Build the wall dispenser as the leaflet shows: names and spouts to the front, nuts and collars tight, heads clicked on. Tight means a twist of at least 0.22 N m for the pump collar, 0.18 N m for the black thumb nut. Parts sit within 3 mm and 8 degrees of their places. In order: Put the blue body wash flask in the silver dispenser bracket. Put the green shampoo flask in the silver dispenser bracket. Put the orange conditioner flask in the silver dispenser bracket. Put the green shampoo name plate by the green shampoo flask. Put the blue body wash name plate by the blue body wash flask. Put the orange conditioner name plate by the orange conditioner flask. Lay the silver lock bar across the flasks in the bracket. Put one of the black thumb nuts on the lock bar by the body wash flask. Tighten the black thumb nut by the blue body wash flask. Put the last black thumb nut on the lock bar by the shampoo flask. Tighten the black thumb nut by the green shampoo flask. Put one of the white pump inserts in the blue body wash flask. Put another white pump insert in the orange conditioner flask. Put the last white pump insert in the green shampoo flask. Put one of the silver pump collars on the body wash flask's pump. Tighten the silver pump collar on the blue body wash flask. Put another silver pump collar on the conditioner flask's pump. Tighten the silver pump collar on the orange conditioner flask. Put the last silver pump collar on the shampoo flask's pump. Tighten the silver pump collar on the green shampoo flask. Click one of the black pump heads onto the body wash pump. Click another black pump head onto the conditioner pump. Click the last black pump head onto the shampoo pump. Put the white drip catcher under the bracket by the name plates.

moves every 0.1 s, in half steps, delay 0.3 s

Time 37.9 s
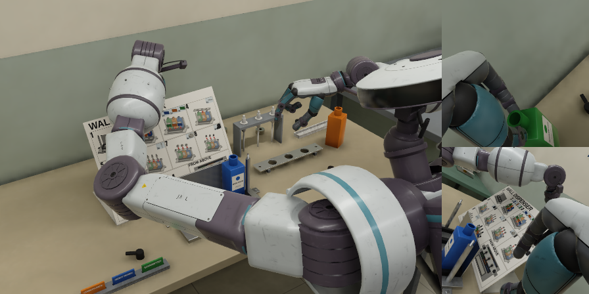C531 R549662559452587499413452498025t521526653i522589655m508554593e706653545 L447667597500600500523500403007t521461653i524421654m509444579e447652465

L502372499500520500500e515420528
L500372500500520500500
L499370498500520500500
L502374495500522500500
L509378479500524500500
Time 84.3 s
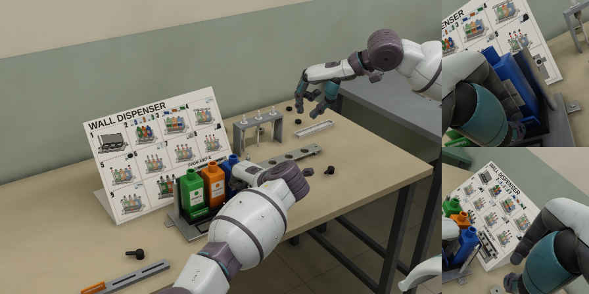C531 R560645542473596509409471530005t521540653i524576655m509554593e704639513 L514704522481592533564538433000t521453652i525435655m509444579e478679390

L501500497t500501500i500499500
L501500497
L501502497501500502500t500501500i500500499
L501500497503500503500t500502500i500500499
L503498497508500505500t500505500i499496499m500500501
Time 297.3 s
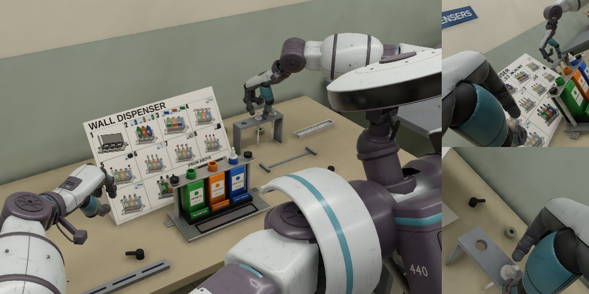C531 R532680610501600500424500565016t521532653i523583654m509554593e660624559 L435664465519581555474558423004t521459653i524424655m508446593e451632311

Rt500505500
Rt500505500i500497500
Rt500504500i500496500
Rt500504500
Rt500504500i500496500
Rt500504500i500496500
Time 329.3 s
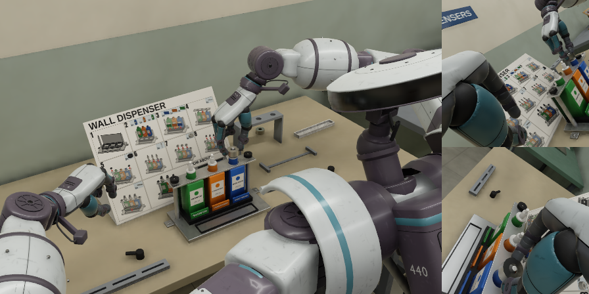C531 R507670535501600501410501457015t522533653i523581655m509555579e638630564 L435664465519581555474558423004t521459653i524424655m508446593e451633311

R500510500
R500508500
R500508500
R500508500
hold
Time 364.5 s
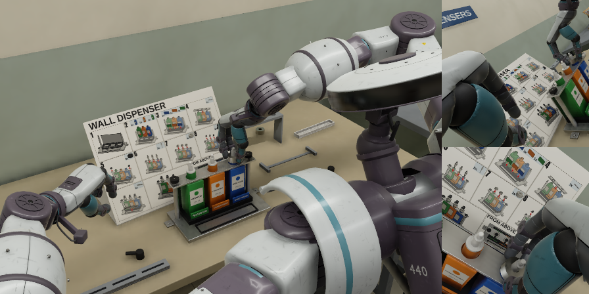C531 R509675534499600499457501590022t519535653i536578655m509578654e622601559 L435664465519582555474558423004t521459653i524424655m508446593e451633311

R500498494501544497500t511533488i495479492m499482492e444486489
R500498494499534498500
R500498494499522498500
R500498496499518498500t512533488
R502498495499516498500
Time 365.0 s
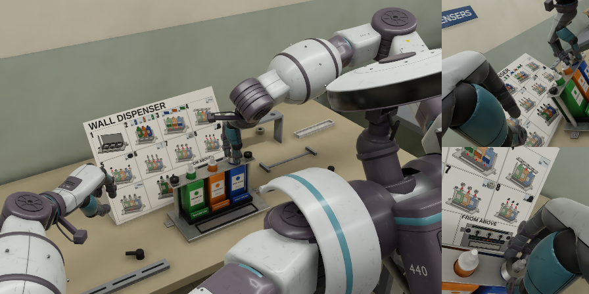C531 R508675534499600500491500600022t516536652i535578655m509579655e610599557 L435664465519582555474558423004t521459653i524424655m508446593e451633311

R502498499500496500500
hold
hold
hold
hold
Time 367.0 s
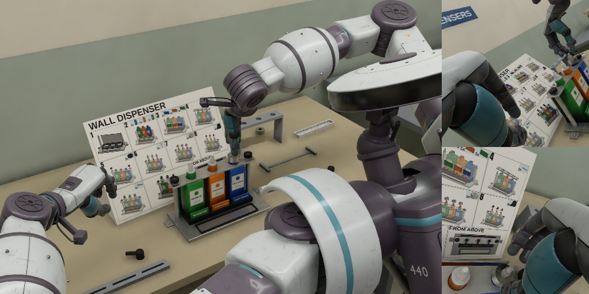C531 R509665533499600500498500600038t521529654i533587655m509587655e610594555 L435664465519581555474558423004t521459653i524424655m508446593e451633311

hold
Rt500499501i500502501m500499499
Rt500490502i498512503m499489493
Rt500475502i496527502m498474473
Rt500464499i491534498m499473456
Rt501470498i492528496m500481452
Rt501480497i493516496m501492471
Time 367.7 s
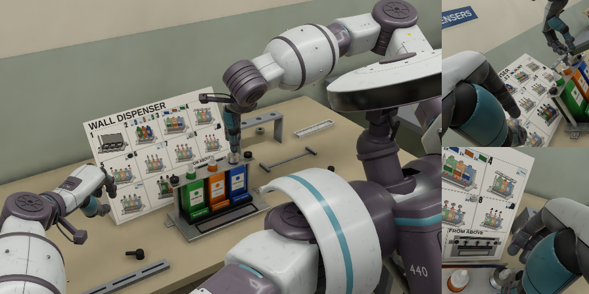C531 R508663534499600500498500600048t521519655i532601658m508573644e610593555 L435664465519581555474558423004t521459653i524424655m508446593e451633311

Rt500491498i496506498m501499486
Rm501500493
Ri499500500
R507500508500496500500t500508501i500497501
R523500521500490500500t500511502i500494502e543500505
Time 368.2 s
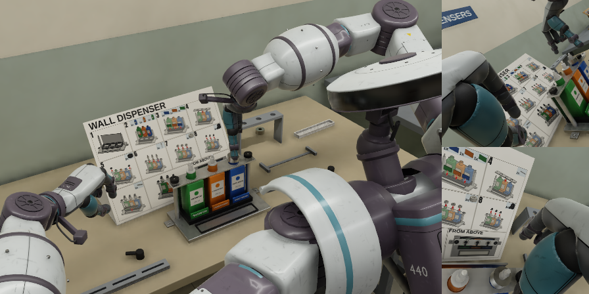C531 R508663534499600500498500600085t522487652i522629653m508555596e610593555 L435664465519581555474558423004t521459653i524424655m508446593e451633311

R543500539500484500500t500513501i500491502e574508510
R561498558500476500500t500511500i500489501e609516512
R576500572500468500500t500510500i500489500e640526509
R586500581500464500500t500510500i500491500e661534501
R587500589500462500500t500510500i500491500e661540490
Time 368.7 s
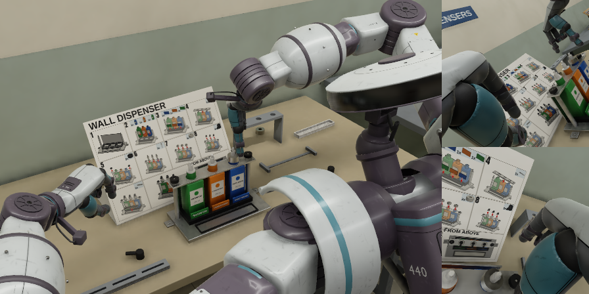C531 R514663539500600500489500599068t522499654i522621655m509555593e625595557 L435664465519581555474558423004t521459653i524424655m508446593e451633311

R579500596500460500500t500511500i500490500e654546482
R563502604498458501500t500510500i500491500e626548478
R543502614498458501500t500509500i500491500e595548481
R521502623500460500500t500508500i500490500e556538489
R501502626500460500500t500507500i500490500e519528499
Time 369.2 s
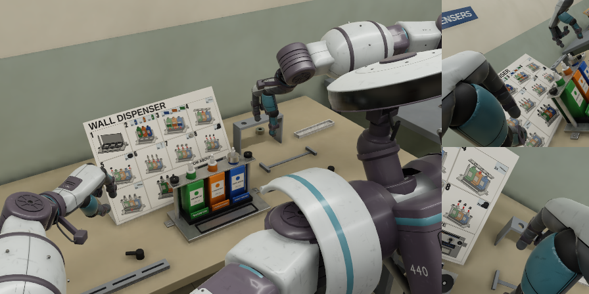C531 R536663562500600500454500589044t522515653i522604655m509555593e664606554 L435664465519581555474558423004t521459653i524424655m508446593e451633311

R489504624498460501500t500502499i500496499e498526507
R487504623499462503500t500498500i500498500e478530515
R485502623499462503500t500501500i500498500e466526517
R485504623499460503500t500504500i500494500e451528523 Le500500500
R484506622501460502500t501512498i502487498m500500496
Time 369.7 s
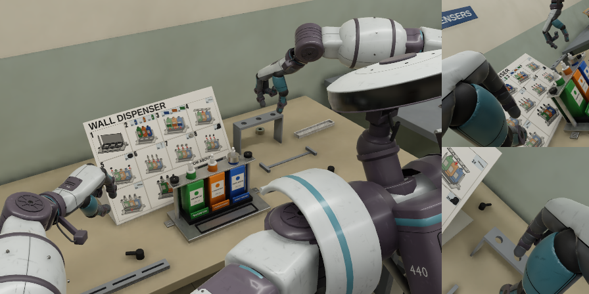C531 R539663595501600499424501565028t522524653i522592655m509555593e669614555 L435664465519581555474558423004t521459653i524424655m508446593e451633311

R484510622501458502500t500501500i500499500m499500500
R487542608498456501500i499504500
R488570588501452502500i499507501
R492600557501450502500m500500501e424566514
R497618525501454502500e440566510
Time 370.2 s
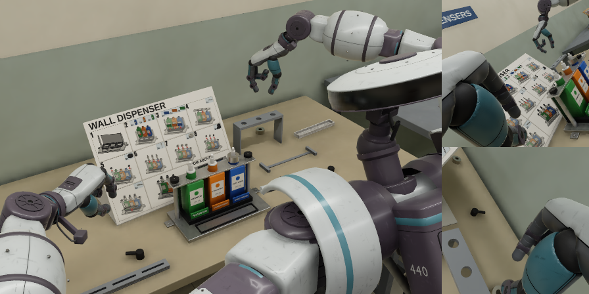C531 R536665628500600499406500533020t522529653i523585654m508554591e650624562 L435664465519581555474558423004t521459653i524424655m508446593e451632311

R500614506503464501500e458562507
R500602500502472499500e468558499
R499580496500482500500e473542502
R499560498500490500500
R500534500
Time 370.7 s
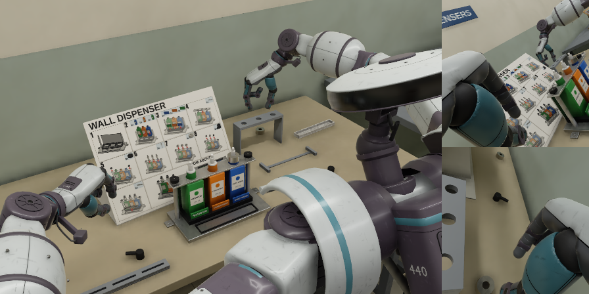C531 R535692639500600500400500494026t521526653i522590655m508554593e634642564 L435664465519582555474558423004t521459653i524424655m508446593e451633311

R499512498
hold
R500500500
hold
R502504499
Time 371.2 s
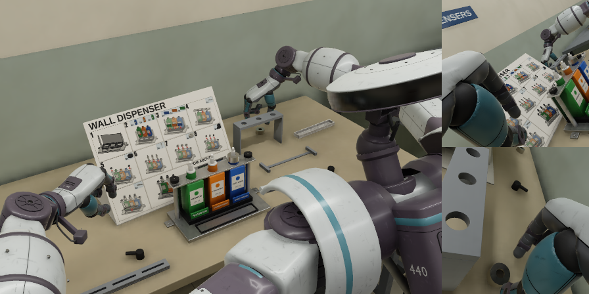C531 R534703639500600500401500487026t521526653i522590655m508554593e633646564 L435664465519581555474558423004t521459653i524424655m508446593e451633311

R503506497
R504508494
R502508495
R503510497
R503510497
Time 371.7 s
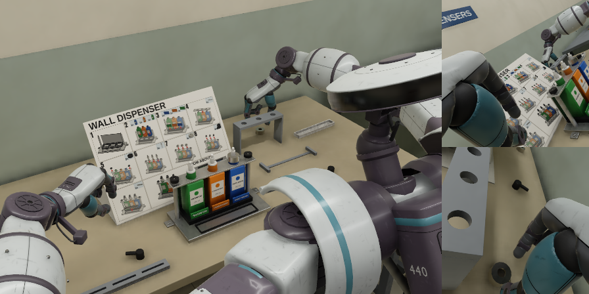C531 R535704639500600500401500487026t521526653i522590655m508554593e634647564 L435664465519581555474558423004t521459653i524424655m508446593e451633311

R503510497502500499500
R501510497
R501512497
R499512498
R499510498
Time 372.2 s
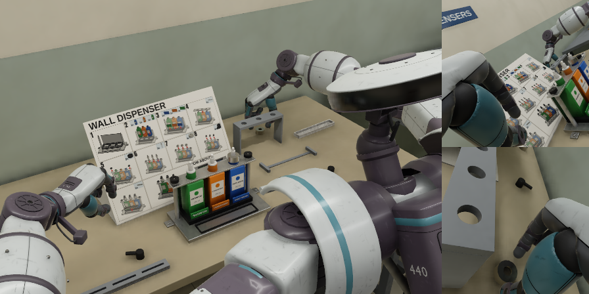C531 R535707638500600501401500487026t521526653i522590655m508554593e635648564 L435664465519581555474558423004t521459653i524424655m508446593e451633311

R499508498
R500506500
R500506500
R500506500
R500500500
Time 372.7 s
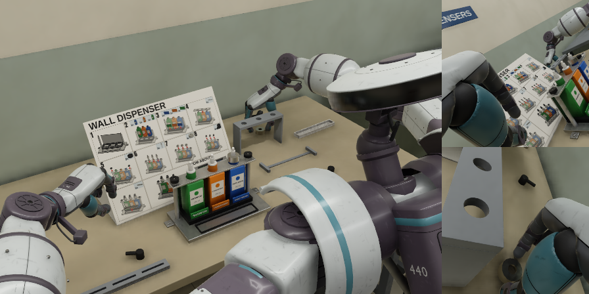C531 R535709637500600501401500487026t521526653i522590655m508554593e635650563 L435664465519581555474558423004t521459653i524424655m508446593e451633311

hold
hold
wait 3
Rt500503500i500498500
Rt500506500i500494500
hold
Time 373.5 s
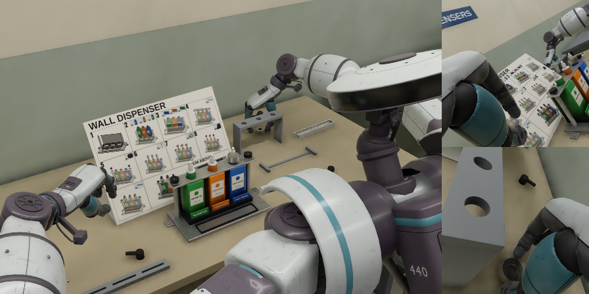C531 R535709637500600501401500487026t521526653i522590655m508554593e635650563 L435664465519581555474558423004t521459653i524424655m508446593e451633311

R502500499t500505500i501494500
Rt500504500i501494500
R500500500t500504500i501494500
Rt500502499i500497499
Rt500506498i500493498m500500497
Rt501511497i501489497m500499496
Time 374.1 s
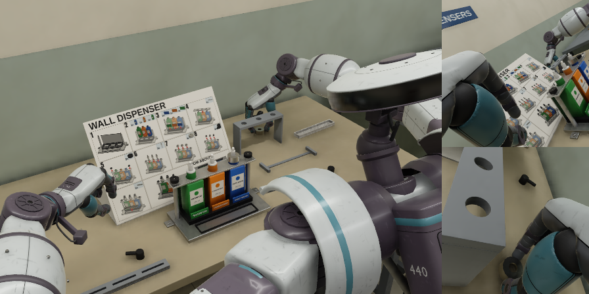C531 R535709637500600501401500487016t522533653i523583655m508554593e636650563 L435664465519581555474558423004t521459653i524424655m508446593e451633311

Rt501512497
Ri502488497m500500496
Rm500500496
Rm500500496
Rm500500496
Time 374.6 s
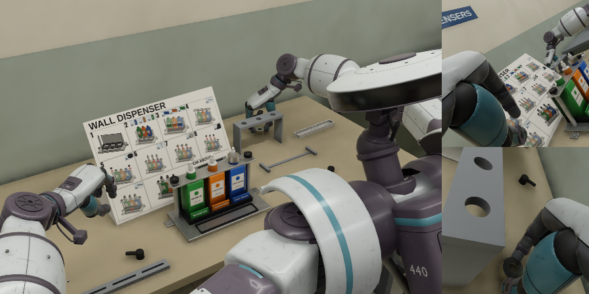C531 R535709637500600501401500487014t522534653i523582655m508554589e635650563 L435664465519581555474558423004t521459653i524424655m508446593e451633311

hold
R500498500m500500496
R500488500
R500480500m500501497
R500476500
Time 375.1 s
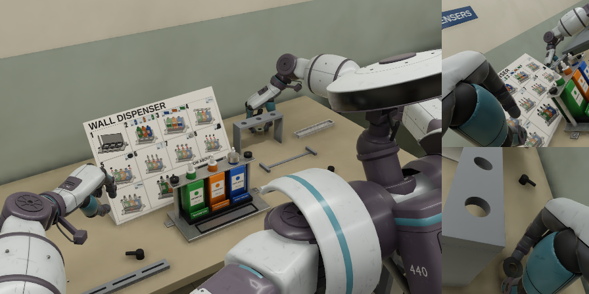C531 R535709637500600501401500487014t522534653i523582655m508554583e635650563 L435664465519581555474558423004t521459653i524424655m508446593e451633311

R500480500
R501488502
hold
R500500500
hold
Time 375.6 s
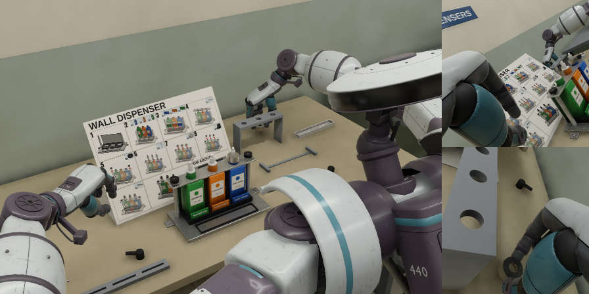C531 R535704637500600501401500487014t522534653i523582655m508555579e636648564 L435664465519581555474558423004t521459653i524424655m508446593e451633311

R500496500
R500480500
R500456500500498500500
R500428500500496500500e495462504
R498406501499494498500e486450503
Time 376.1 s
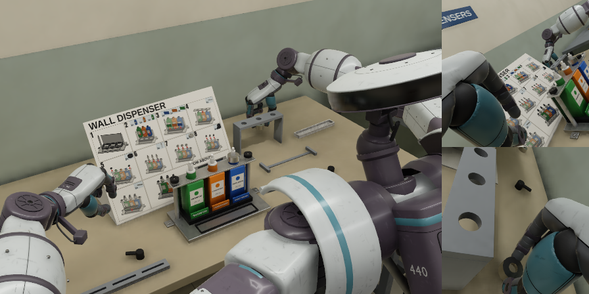C531 R535703637500600501401500487014t522534653i523582655m508555579e636647564 L435664465519581555474558423004t521459653i524424655m508446593e451633311

R498386501499494498500e482444503
R498378501500494500500e480442503
R499374496500492500500e480440499
R494380485497492499500e478440498
R482394458499492498500e498448494
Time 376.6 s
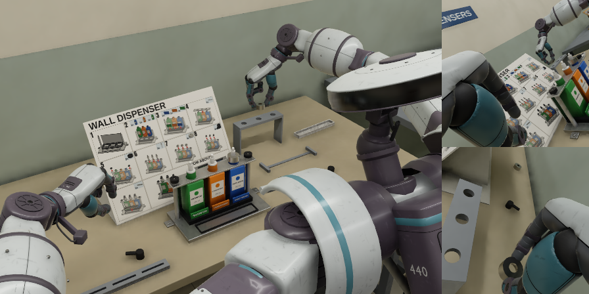C531 R535676637500600501402500482014t522534653i523582655m508555579e633634564 L435664465519581555474558423004t521459653i524424655m508446593e451633311

R470418428500492500500e519464495
R463448403500492500500e533480496
R457480388500492500500e533496498
R455500382498494501500t502511498m500501499e530502499
R453498383498494501500e523498498
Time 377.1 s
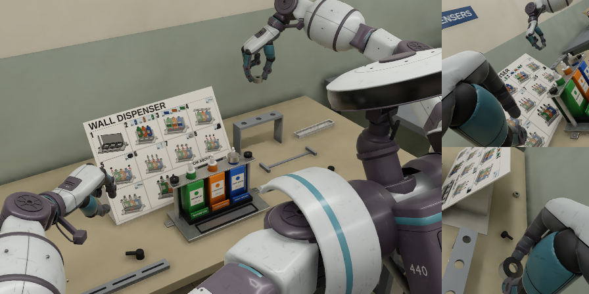C531 R529651622500600501403500475014t521534653i523582655m508555579e635622563 L435664465519581555474558423004t521459653i524424655m508446593e451632311

R455500382498494501500e515500499
R455500380498492501500e506498498
R455498380498492501500e499494498 Le500496500
R453500381499494503500e496494500
R455510382496494501500e485498501
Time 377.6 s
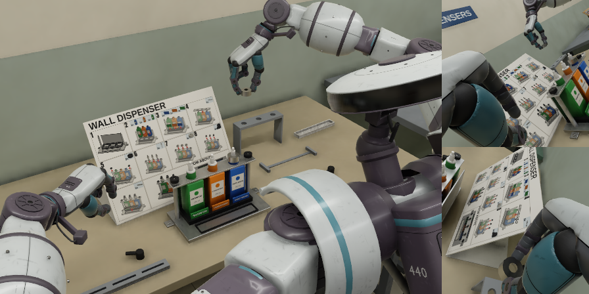C531 R517651591501600501405501469015t522534653i523582655m508556578e640622563 L435664465519581555474558423004t521459653i524424655m508446593e451632311

R453502383498492501500e479490502 Le500500500
R455510382498492501500e473496502
R455518380498494501500e467496502
R453512383499494503500e461488500
R457518386499494503500e457494499
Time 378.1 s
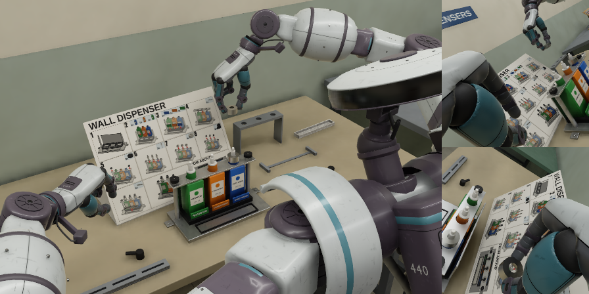C531 R504653555501600501407501462015t522534653i523582655m508556578e636619563 L435664465519581555474558423004t521459653i524424655m508446593e451633311

R461520397498494501500e458496501
R467524414498494501500e460498500
R479528444e475510501
R489530472e490512502
R497520493e496510501
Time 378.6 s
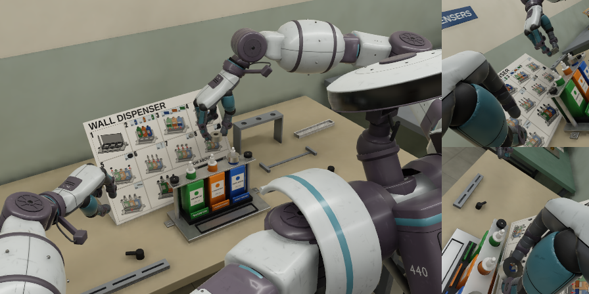C531 R494658530501600501409501458015t522534653i523582655m508556578e624617563 L435664465519581555474558423004t521459653i524424655m508446593e451633311

R499506498
hold
hold
R501510502
R501518504
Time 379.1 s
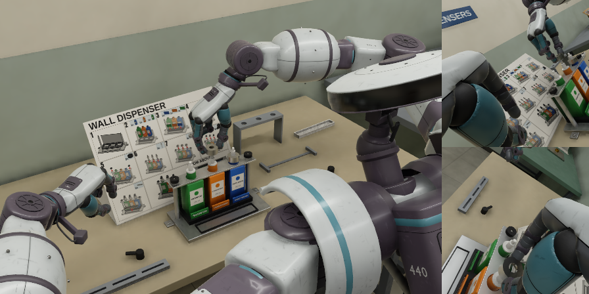C531 R492662526500600500410500457015t522534653i523582655m508556578e623618563 L435664465519581555474558423004t521459653i524424655m508446593e451633311

R501524504502500499500
R501522502
R500520500
R498518501
R498512501
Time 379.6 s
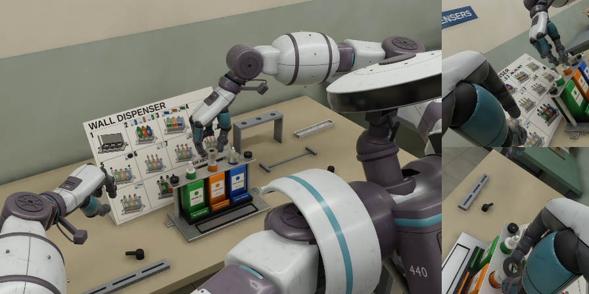C531 R492667527501600501410501457015t522534653i523582655m508556578e623621563 L435664465519581555474558423004t521459653i524424655m508446593e451633311

R500504500
hold
hold
hold
R501502502498500501500
R501504502496500500500
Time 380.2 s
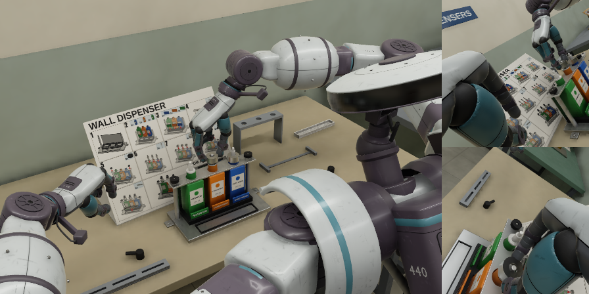C531 R492669527501600501410501457015t522534653i523582655m508556578e623622563 L435664465519581555474558423004t521459653i524424655m508446593e451633311

R501506502496500500500
R500506500
R500508500
R500508500
R502508499e502496499
R502508499
